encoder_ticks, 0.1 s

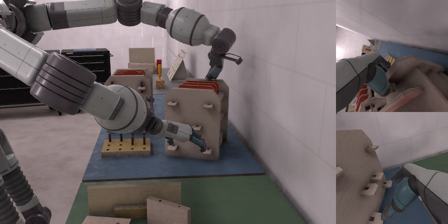R joints 84 44 -107 108 2 -49 150, 709 -53 89, 31 62 -72, 89 -45 0, 111, tips 21 -8 153, 34 125 155, 9 124 155. L joints 112 12 -127 49 91 -101 90, 832 241 259, -49 11 -87, -34 -94 7, 19, tips 21 -37 153, 33 -77 155, 9 -77 154. Torso joints 541. Base. Camera 552 -1309 565, 7 96 -26, 100 -7 -1
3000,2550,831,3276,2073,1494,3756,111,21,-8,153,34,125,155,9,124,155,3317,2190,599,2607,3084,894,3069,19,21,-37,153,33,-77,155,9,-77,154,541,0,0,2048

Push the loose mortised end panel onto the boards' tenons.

3001,2553,831,3277,2073,1498,3755,113,21,-8,153,34,125,155,9,124,155,3317,2189,601,2605,3086,893,3066,4,22,-59,146,32,-63,150,8,-65,149,541,0,0,2048
